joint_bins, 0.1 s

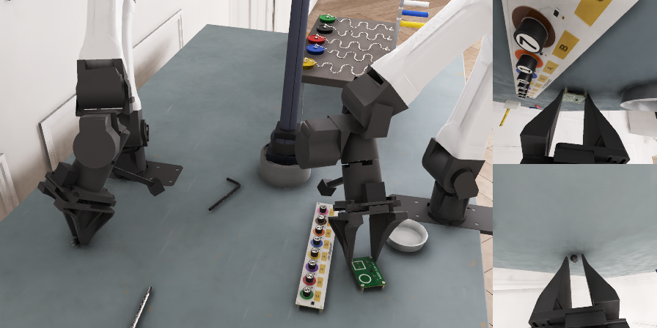R joints 17 -26 152 30 119 44, 271 -295 775, 47 -37 -80, 56 83 -5, 24. L joints 62 -12 143 44 129 83, 219 154 775, 59 23 -78, -38 93 0, 39. Camera 846 102 1366, -80 -17 -57, -21 98 1

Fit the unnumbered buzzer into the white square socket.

128 128 128 128 128 128 74 128 128 128 128 128 128 98
